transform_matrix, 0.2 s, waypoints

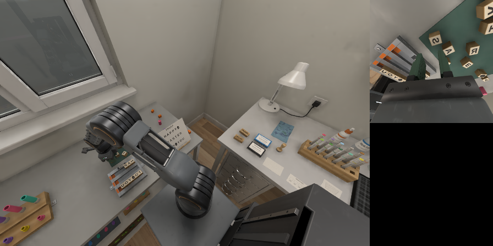R 523 186 66, 1 2 -100, 90 -44 1, 30. Base. Camera -3 113 742, 48 -45 -75, -69 -73 0
matrix: 0.437 0.899 0.014 0.523 0.899 -0.438 0.017 0.186 0.022 0.005 -1.000 0.066; gripper: 0.030
base: 0.000 0.000 0.000

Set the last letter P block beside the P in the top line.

matrix: 0.565 0.824 0.029 0.578 0.824 -0.566 0.027 0.173 0.039 0.009 -0.999 0.065
